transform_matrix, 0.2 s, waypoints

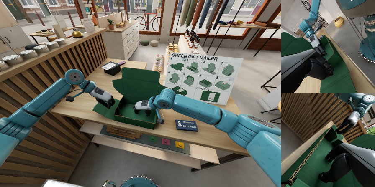R 481 48 839, 18 1 -98, 18 98 5, 47, tips 14 14 125, 22 75 126, 4 75 126. L 466 242 892, 7 0 -100, -4 100 -1, 0, tips 14 -43 124, 22 -51 126, 4 -50 125. Base. Head 8 45. Camera 163 12 1327, 70 10 -71, 14 -99 0
right matrix: -0.968 0.179 0.179 0.481 0.184 0.983 0.014 0.048 -0.173 0.047 -0.984 0.839; gripper: 0.047; thumb: 0.014 0.014 0.125; index: 0.022 0.075 0.126; middle: 0.004 0.075 0.126
left matrix: -0.997 -0.038 0.070 0.466 -0.038 0.999 -0.003 0.242 -0.070 -0.006 -0.998 0.892; gripper: 0.000; thumb: 0.014 -0.043 0.124; index: 0.022 -0.051 0.126; middle: 0.004 -0.050 0.125
base: 0.000 0.000 0.000
head: 0.139 0.784

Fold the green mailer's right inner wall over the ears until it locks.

right matrix: -0.968 0.179 0.178 0.481 0.184 0.983 0.011 0.046 -0.173 0.043 -0.984 0.837; gripper: 0.051; thumb: 0.015 0.010 0.125; index: 0.021 0.075 0.126
left matrix: -0.997 -0.038 0.069 0.466 -0.039 0.999 -0.003 0.242 -0.069 -0.005 -0.998 0.891; thumb: 0.015 -0.044 0.123; index: 0.022 -0.049 0.125
